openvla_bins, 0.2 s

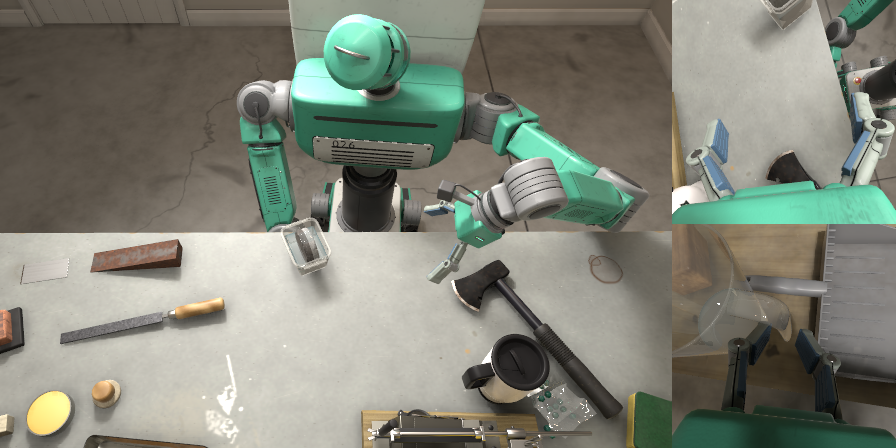R 180 429 1469, 17 95 27, -96 11 24, 30. L 166 37 881, -59 41 70, 6 -84 54, 116. Base. Camera 1794, 0 -54 -84

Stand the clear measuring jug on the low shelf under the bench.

127 103 128 127 127 128 130 128 128 128 128 128 128 255 128 128 128
